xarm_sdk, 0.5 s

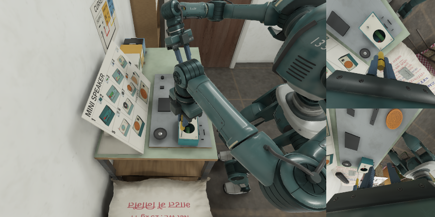R 457 -133 1022, -31 39 -87, -77 -64 -1, 37. L 475 158 995, 0 0 -100, -55 83 0, 16. Base. Camera 517 496 1489, 5 -62 -78, -100 -4 -3
right.set_servo_cartesian([457.1, -133.3, 1022.4, -179.5, 29.7, -50.2])
right.set_gripper_position(282)
left.set_servo_cartesian([475.5, 157.9, 994.8, -179.9, 0.3, -146.5])
left.set_gripper_position(121)
base.move(0.0, 0.0, 0.0)

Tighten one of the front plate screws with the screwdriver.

right.set_servo_cartesian([457.3, -133.4, 1020.8, -179.6, 29.7, -50.2])
left.set_servo_cartesian([476.1, 157.6, 989.7, -179.6, 0.1, -158.9])
left.set_gripper_position(0)
base.move(-0.2, 0.0, 0.0)
